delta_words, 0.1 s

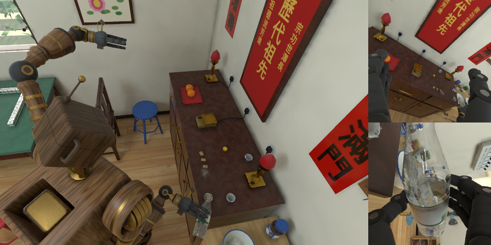R 158 1124 307, 87 14 -47, 3 -97 -22, 56, tips 0 -39 145, 23 34 146, 0 35 146, -23 35 146. L -309 605 1069, 96 24 11, 23 -52 -82, 126, tips 0 76 145, 23 -74 147, 0 -74 147, -23 -74 147. Camera 1191, 4 77 64, 100 -5 0

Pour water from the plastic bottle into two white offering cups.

R right 0 tipaway 0 close 15t500519496i500489498m500489498r500489498 L right 0
